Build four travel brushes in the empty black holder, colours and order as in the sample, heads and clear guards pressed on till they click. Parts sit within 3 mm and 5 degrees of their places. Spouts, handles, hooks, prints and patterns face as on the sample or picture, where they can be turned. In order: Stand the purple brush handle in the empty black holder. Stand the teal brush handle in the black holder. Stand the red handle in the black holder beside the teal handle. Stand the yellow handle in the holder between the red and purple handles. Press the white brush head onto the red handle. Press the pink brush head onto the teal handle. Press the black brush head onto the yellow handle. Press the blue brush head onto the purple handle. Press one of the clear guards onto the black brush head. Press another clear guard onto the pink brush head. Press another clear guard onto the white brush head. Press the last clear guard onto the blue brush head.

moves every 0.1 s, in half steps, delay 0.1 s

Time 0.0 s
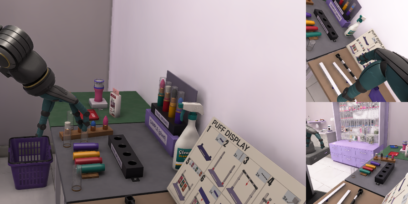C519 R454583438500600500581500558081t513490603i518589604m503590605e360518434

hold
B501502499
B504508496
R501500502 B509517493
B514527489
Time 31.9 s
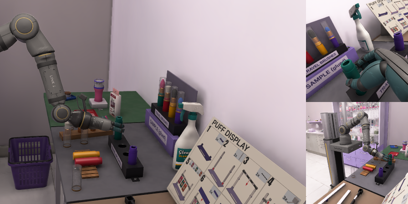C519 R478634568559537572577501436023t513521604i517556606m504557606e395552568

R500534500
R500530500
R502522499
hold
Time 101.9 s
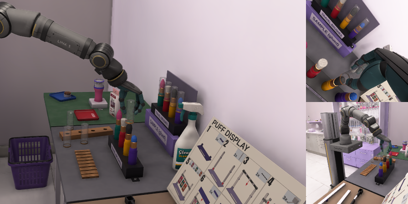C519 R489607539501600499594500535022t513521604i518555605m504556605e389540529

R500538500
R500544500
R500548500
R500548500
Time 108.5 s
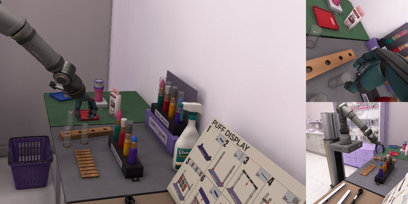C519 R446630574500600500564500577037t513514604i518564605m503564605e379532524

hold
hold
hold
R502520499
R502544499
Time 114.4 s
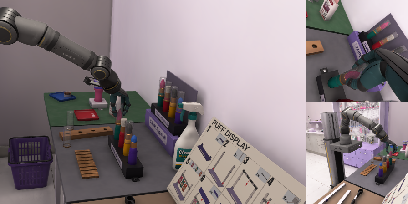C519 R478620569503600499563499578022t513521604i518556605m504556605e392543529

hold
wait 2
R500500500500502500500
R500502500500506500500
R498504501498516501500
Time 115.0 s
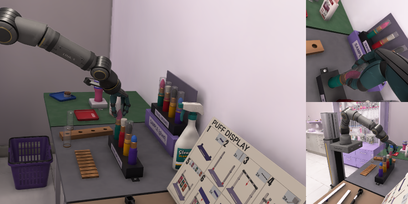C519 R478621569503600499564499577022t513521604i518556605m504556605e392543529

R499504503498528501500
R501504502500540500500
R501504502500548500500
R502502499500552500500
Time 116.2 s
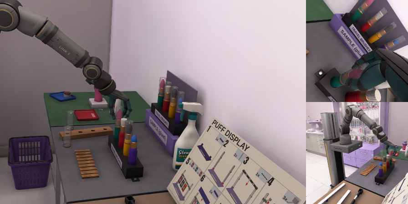C519 R478624569502600498591499542022t513521604i518556605m504556605e389536541

R500512500
R500510500
hold
Rt501511498i499494499m500495499
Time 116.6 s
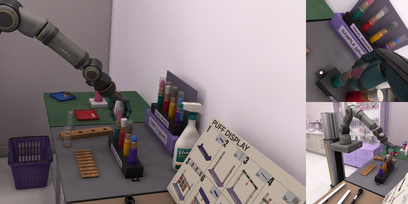C519 R478625569502600498591499542022t513522604i517556605m504556605e390537541

Rt501512497i499493498
Rt501513497i499492498
R500500500m500494498
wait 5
R502500499502500499500t500507498i500496499m500497499
Rt500499500i500499500m500499500
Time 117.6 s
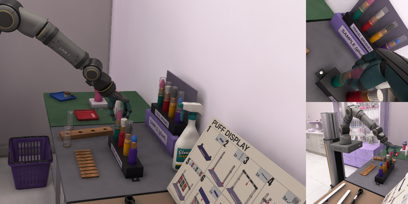C519 R478625569502600498591499542022t513521604i517556605m503556605e390537541

Ri500501500m500501500
R500498500t500499500i500502500m500502500
Rt500499500i500503500m500503500
R500496500t500498500i500503500m500503500
R500482500t500495500i500506500m500506500
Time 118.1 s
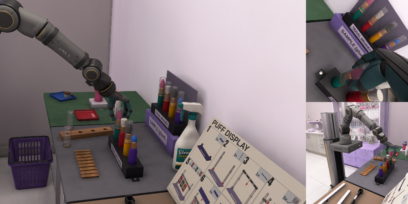C519 R478625569503600499591498542027t513519604i517558605m503559606e390537541

R500464500
R500440500
R496422500500498500500
R487406509500492500500
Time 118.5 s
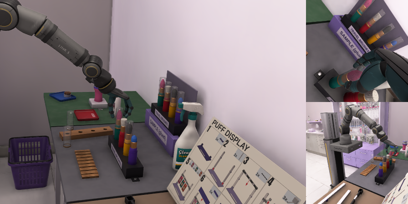C519 R478619569503600499591498542036t513515604i518564605m503564606e387534541

R470398519501488502500
R441412538501482502500
R414440555499478503500
R397478568499474503500
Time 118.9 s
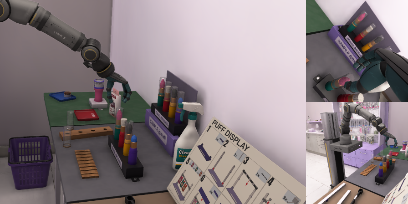C519 R473605573503600499588498548037t513515604i518564605m503564606e378527542

R388508574499474503500
R388532574501476502500
R389548571501476502500
R390560570501478502500
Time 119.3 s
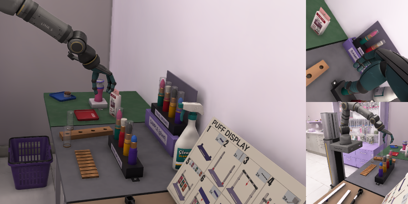C519 R456606584502600499581499559037t513515604i518564605m503564606e370522543

R394568568499478503500
R398574567499478503500
R402578565499478503500
R412578559501478502500
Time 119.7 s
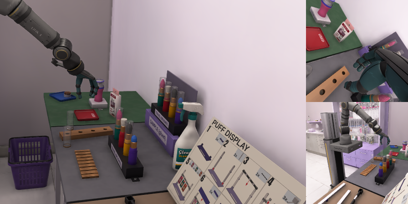C519 R440616595501600499573500568037t513514604i518564605m503564606e369521544

R421574551501480502500
R443562537501482502500
R461548525501486502500
R481530515
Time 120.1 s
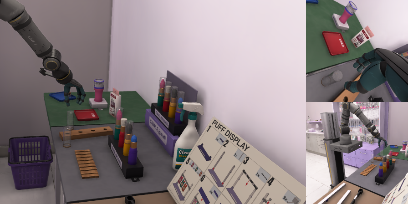C519 R428627602501600500566500575037t513514604i518564605m503564606e374524543

R492516505
hold
hold
hold
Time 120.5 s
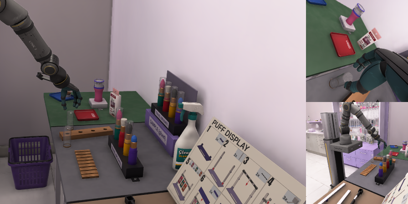C519 R426630604500600500564500577037t513514604i518564605m503564606e376525543

R502522499
R502544499
R502568499
R500578500
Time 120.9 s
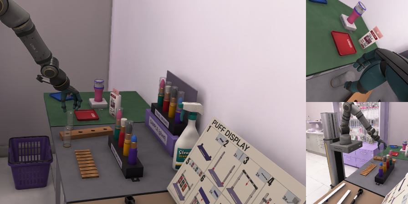C519 R426635604500600500564500577037t513514604i518564605m503564606e380528543

R500570500
R500552500500498500500
R499530498
R499514498
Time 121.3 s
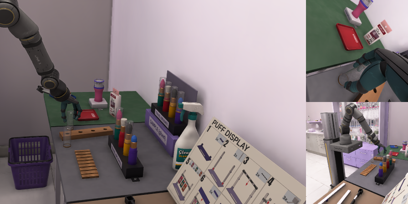C519 R426644604500600500563500577037t513514604i518564605m503564606e387534543

hold
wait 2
Rt500504500i500498500m500497500
Rt500506500i500496500m500494500
Ri500495500
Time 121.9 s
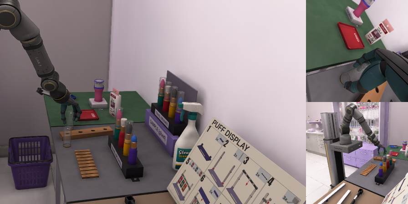C519 R426645603500600500563500577034t513516604i517563605m503563606e388534543

Rt500505500i500496500m500494500
Rt500504500i500496500m500494500
Rt500499500i500496500m500499499
Ri500496500m500500499
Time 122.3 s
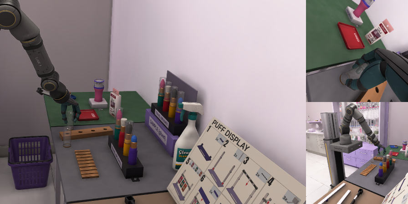C519 R426645603500600500563500577024t513520605i517558605m503557606e388534543

Ri500498500
Rt500507499m500497500
Rt501512498i500496499m500495499
R500498500t501508498i500498499m500497499
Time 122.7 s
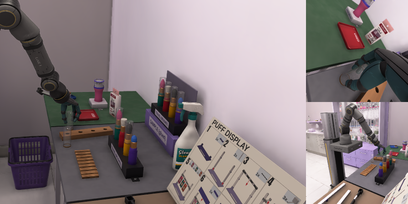C519 R426645603500600500563500577024t513520604i518556605m503556605e388534543

R502484499500502500500t500508499i500497499m501496499
R507464496t500508498i500496499
R523440480500506500500t500509498i500495499m501495499
R541422464500508500500
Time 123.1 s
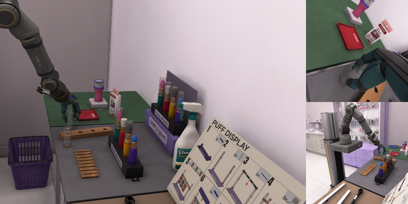C519 R427642603500600500564500577022t513521604i518556605m504557606e385532543

R563412446500510500500m500495498
R575410435500510500500
R586410426500510500500
R588414422500510500500
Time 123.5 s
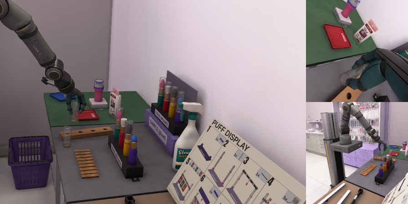C519 R435629596500600500568500574022t513521604i518556605m504556605e377526538

R593418419500510500500
R595422418500512500500
R596426417499512498500
R597428414499512498500
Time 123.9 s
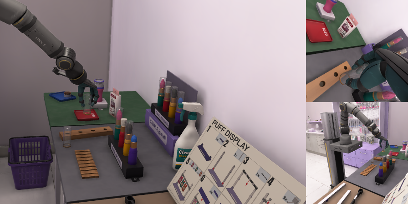C519 R450617583500600500572500570022t513521604i518556605m504556605e375526534

R597432414499510498500
R600436412500510500500t500511497i499494498m500494498
R602444411500512500500t500512497i499493498
R602452411500512500500t500513497
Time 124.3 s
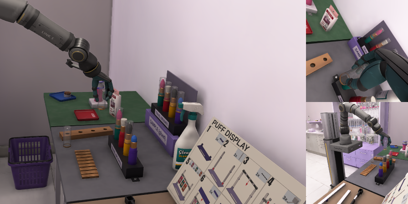C519 R465606570500600500575500566022t513521604i518555605m503556605e378529532

R598468416499514498500
R588488422499512498500
R565508442499510498500
R541522464501508497500
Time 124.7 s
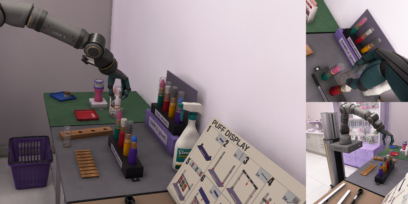C519 R479602557500600500580500561022t513522604i517555605m503556605e386535529

R520520483
Rt500509498i500496499m500495498
hold
R502502499
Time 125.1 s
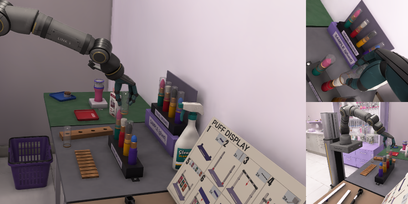C519 R483604554502600500581499558022t513521604i517555605m503556605e388538529

Rt500509498
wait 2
R500502500498500501500
R501506502496500500500
R501516502
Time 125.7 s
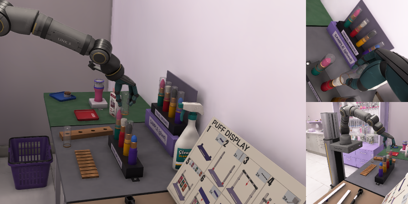C519 R483605554502600500581499558022t513521604i518555605m503556605e388538529

R501524502496500500500
R501532502
R500536500
R500544500
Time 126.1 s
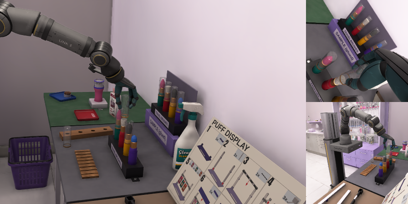C519 R483609554501600498581500558022t513521604i518555605m503556605e389539529

R500550500
R500554500
R500550500
R500540500
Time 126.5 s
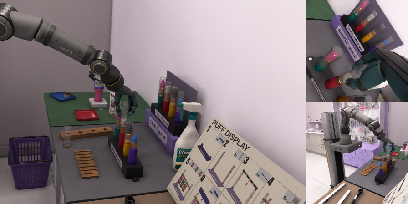C519 R483616554501600497581501558022t513521604i518555605m503556605e391541528

R499528498
R500516500
hold
R500502500
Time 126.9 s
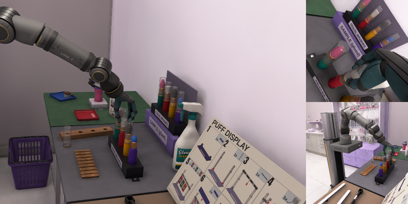C519 R483621554501600497581501558022t513521604i518555605m503556605e392543528

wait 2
R500500500500502500500
R500502500500506500500
R500504500500516500500
R500504500500530500500
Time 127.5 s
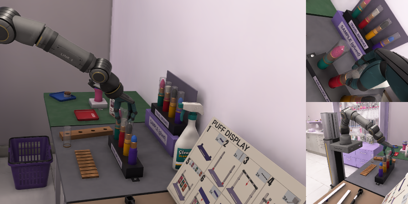C519 R483621554501600497582501557022t513521604i518555605m503556605e392542529

R501504502500540500500
R501502502500548500500
R501502502500552500500
R502502499500552500500
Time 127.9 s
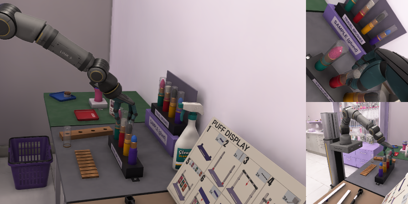C519 R483622554500600497592501539022t513521604i518555605m503556605e391539536

R502502499499544498500t499509498
R502504499
R502508499499514498500
R500510500500506500500
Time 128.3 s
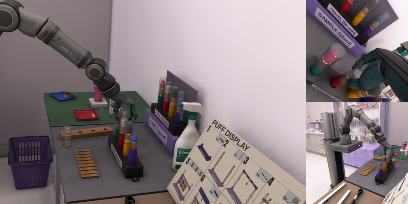C519 R483622554500600497598500518022t513521604i518555605m503556605e390537543

R500512500
R500512500
R500512500
R500512500
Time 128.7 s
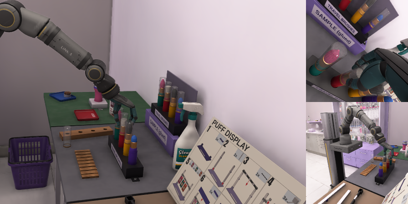C519 R483624554500600497599501517022t513521604i518555605m503556605e391538544

R500510500
hold
Rt500511497i500495499m501494498
Rt500513497
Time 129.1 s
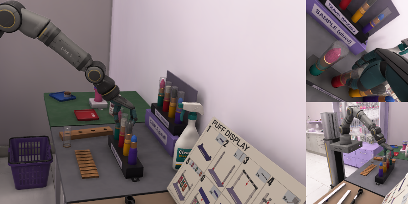C519 R484625554500600497599500516021t513521604i518555605m504556605e391538544

Ri500494499m501493498
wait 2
R500504500t500507499i500497499m500497499
R500500500t500501500i500501500m499500500
Rt500499500m500501500
Rt500499500i500502500m500502500
Rt500498500i500502500m501502500
R500496500t500497500i500503500m500503500
R500480500t500495500i500506500m500506500
R500460500i500506500
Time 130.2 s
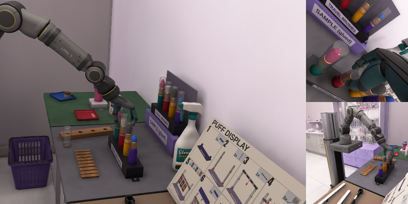C519 R483625554500600497599501517029t513518605i518559605m503560605e391538544

R500434500500498500500
R500416500t500499500
R507392503500492500500
R508380509501484502500
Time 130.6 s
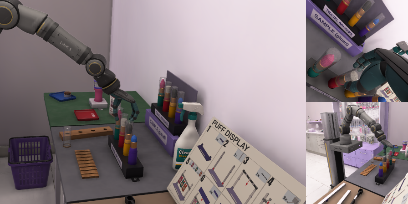C519 R484616554500600497598500517037t513514605i518564605m503564605e387534544

R499394520503472501500
R479426530503462501500
R446482534503460501500
R414530533503464501500
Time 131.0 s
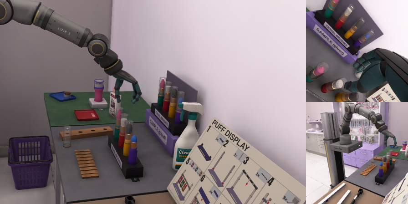C519 R483600558500600498595501531037t512514605i518564605m503564605e383531541

R391566527503470501500
R379580523503476501500
R375584516501480502500
R371582514501484502500
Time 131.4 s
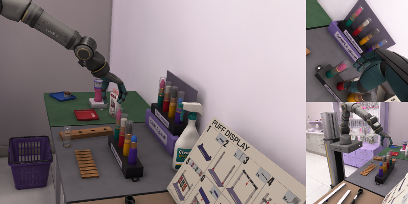C519 R467609562501600499589500546037t512514605i518564605m503564605e375526536

R369580510501484502500
R368576509501486502500
R373570505501486502500
R383562503501488502500
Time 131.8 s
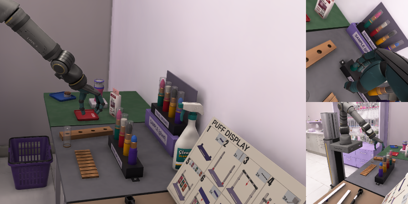C519 R447622564501600500585500553037t512514605i518564605m503564605e369524529

R408548502501490502500
R435534501
R463520502500496500500
hold
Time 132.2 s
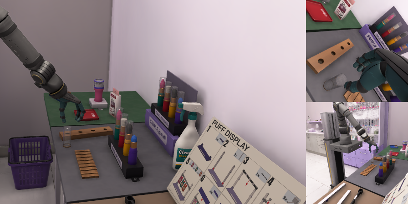C519 R433629564500600500582500557037t512514605i518564605m503564605e366525522

hold
hold
hold
R502522499
R499544498
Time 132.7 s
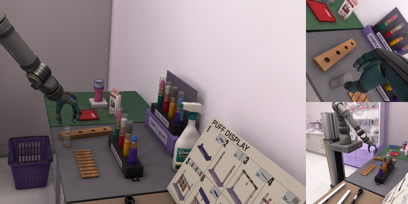C519 R431630565500600500582500558037t512514605i518564605m503564605e366525521

R500570500
R500580500
R500572500
R498554501
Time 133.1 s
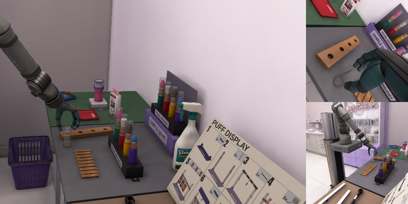C519 R431640565500600500582500558037t512514605i518564605m503564605e374533515

R500530500
R500514500
hold
hold
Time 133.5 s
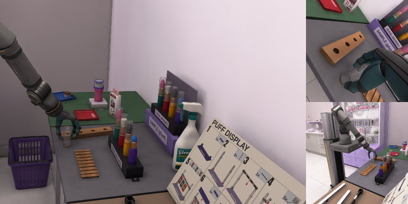C519 R431645565500600500582500558037t512514605i518564605m503564605e377536513

R500500500
hold
Rt500504500i500498500m500497500
Rt500506500i500495500m500495500
Rt500506500m500495500
Rt500505500i500496500m500495500
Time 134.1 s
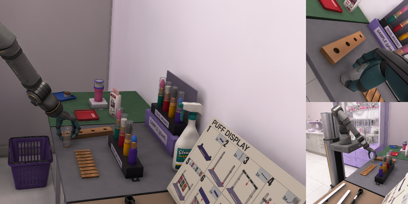C519 R431645565500600500582500558028t513519605i518560605m503560605e377536513

Rt500505500i500496500m500495500
Rt500502500i500496500m500495500
Rt500499500i500496500m500501500
Rt500504499i500499500m500499499
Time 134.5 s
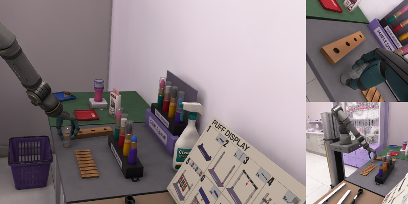C519 R431645565500600500582500558024t513520605i518556605m503557606e377536513

Rt501510498i499497499m500497499
Rt501515496i499495498m500495498
R502496499t501511497m500496499
R503480498m501495499
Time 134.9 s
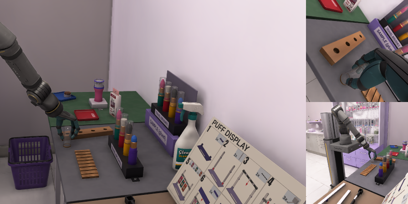C519 R431645565500600500582500558022t513523604i518557605m503557605e377536513

R510460494500502500500
R532436480500506500500
R556418464500508500500
R581410448500510500500
